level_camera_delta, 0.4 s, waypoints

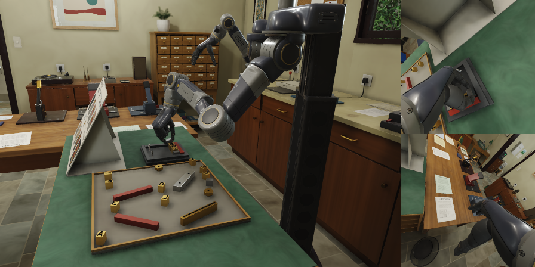R 20 135 1558, 0 100 0, -96 0 29, 96, tips 15 -12 123, 21 106 124, 4 106 125, -13 107 122, -28 104 102. L -124 400 1103, 31 94 12, 87 -33 37, 8, tips 15 -30 124, 15 -62 126, 7 -45 63, -10 -43 56, -22 -42 51. Base. Camera 446, 1 32 95, 100 -2 0

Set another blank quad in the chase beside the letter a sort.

R500500499500499500500t500500500 L502511499500500500492t501487496i502514495m500500500r500500500l500500500 B500499500
